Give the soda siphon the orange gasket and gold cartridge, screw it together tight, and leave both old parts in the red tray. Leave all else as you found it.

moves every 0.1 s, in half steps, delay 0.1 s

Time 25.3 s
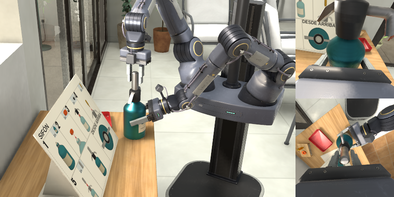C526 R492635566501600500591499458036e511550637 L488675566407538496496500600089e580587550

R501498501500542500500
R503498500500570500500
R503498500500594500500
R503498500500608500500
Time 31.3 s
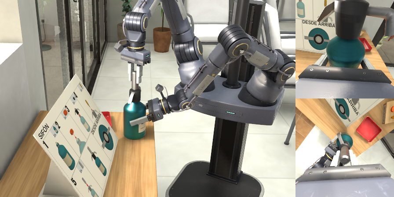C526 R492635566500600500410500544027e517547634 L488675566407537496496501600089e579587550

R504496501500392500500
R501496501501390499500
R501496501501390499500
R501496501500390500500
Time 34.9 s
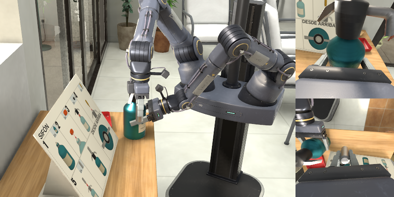C526 R498658528500600501503501400027e508568596 L488675566407538496496500600089e579587550

R507614469497560500500
R505606480497546500500
R500582492499526501500
R501556499500512500500
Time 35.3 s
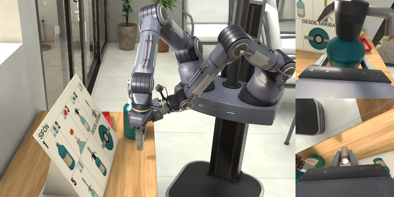C526 R499681521500600500465500406027e508579585 L488675566407538496496500600089e579586550

R501534501500506500500
R501516501
hold
R501500501
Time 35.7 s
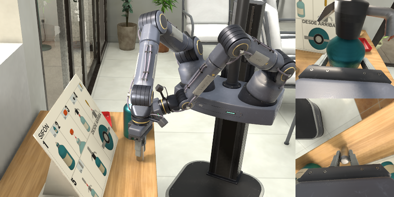C526 R499688521500600500461500408027e508582583 L488675566407538496496500600089e579587550

hold
hold
R501500501500500500515
hold
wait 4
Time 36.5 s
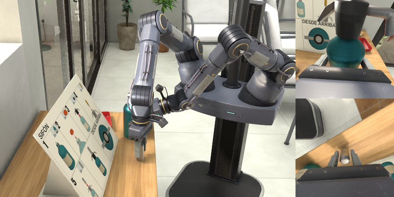C526 R499688521500600500461500408042e508582583 L488675566407538496496500600089e579587550

R501490501
R501474501
R501452501
R501430501499500499500
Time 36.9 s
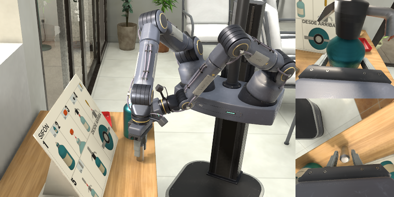C526 R499685521500600500461500408042e508579585 L488675566407538496496500600089e579587550

R500414511490508496500
R497406533478520491500
R492398555468532481500
R491394571459540473500
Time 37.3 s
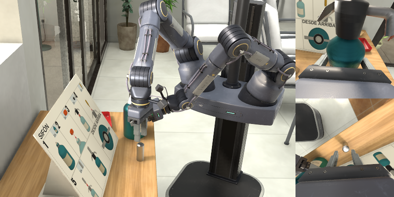C526 R499667526504599489452492413042e506565602 L488675566407538496496500600089e579587550

R491398577456544468500
R490398578456544462500
R489402582457542458500
R487402587459540453500
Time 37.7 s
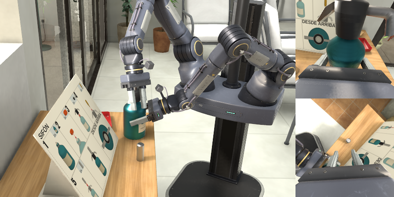C526 R496645542519588455424484437042e507552636 L488675566407538496496500600089e580587550

R487412587464534456500
R489426582470524461500
R491454568479516470500
R494496544488510481500
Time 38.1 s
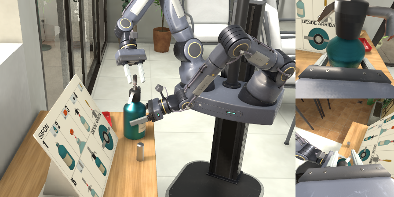C526 R493628560528567431409495459042e519547653 L488675566407538496496500600089e580587550

R498526523494504489500
R500534508
R503524503
hold
